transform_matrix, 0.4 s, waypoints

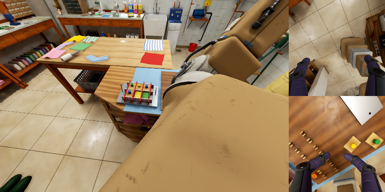R -47 -653 137, 0 0 -100, -96 27 0, 32, tips 0 -24 146, 0 24 147. L 330 337 339, 0 0 -100, 0 -100 0, 126, tips 0 75 146, 0 -74 147. Base. Head -60 50. Camera 52 -68 567, 32 -55 -77, -87 -50 0
right matrix: -0.274 -0.962 0.004 -0.047 -0.962 0.274 0.005 -0.653 -0.006 -0.003 -1.000 0.137; gripper: 0.032; thumb: 0.000 -0.024 0.146; index: 0.000 0.024 0.147
left matrix: 1.000 0.001 -0.002 0.330 0.001 -1.000 -0.001 0.337 -0.002 0.001 -1.000 0.339; gripper: 0.126; thumb: 0.000 0.075 0.146; index: 0.000 -0.074 0.147
base: 0.000 0.000 0.000
head: -1.045 0.874

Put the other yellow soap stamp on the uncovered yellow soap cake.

right matrix: -0.274 -0.962 0.004 -0.047 -0.962 0.274 0.006 -0.654 -0.007 -0.003 -1.000 0.136
left matrix: 1.000 0.001 -0.002 0.330 0.001 -1.000 0.000 0.336 -0.002 0.000 -1.000 0.340
base: 0.011 0.014 -0.118
